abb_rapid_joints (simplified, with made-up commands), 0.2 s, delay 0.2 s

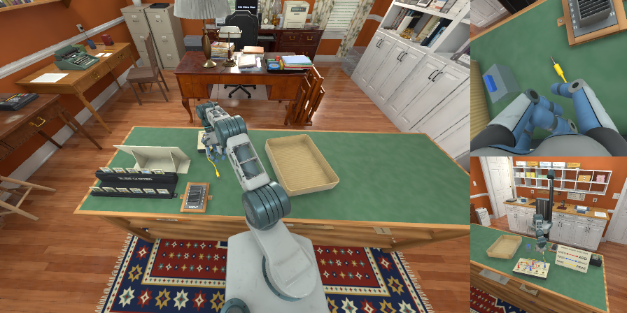R joints -29 2 63 51 -11 97 6, 551 261 78, -45 -25 -85, 72 45 -52, 0, tips 0 20 131, 18 0 158, 0 -19 96, -18 0 157. Torso joints 580. Base. Head 1 51. Camera 16 165 752, 63 2 -77, 2 -100 0
MoveAbsJ [-28.5,1.9,62.9,51.1,-11.0,97.4,6.3], v10, fine, tool0;
g_MoveTo 0.0;
Set_thumb [0.0,19.9,131.0];
Set_index [18.2,0.0,157.5];
Set_middle [0.0,-18.9,96.1];
Set_ring [-17.6,0.0,157.2];
Set_torso [580.4];
Set_base [0.0,0.0,0.0];
Set_head [1.4,50.8];

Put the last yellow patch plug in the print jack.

MoveAbsJ [-46.3,19.9,74.0,38.0,13.7,104.5,-8.8], v400, fine, tool0;
Set_thumb [0.0,26.2,124.6];
Set_index [18.4,0.0,157.6];
Set_middle [0.0,-23.5,97.3];
Set_ring [-17.7,0.0,157.2];
Set_base [-0.1,0.0,0.0];
Set_head [1.3,50.8];
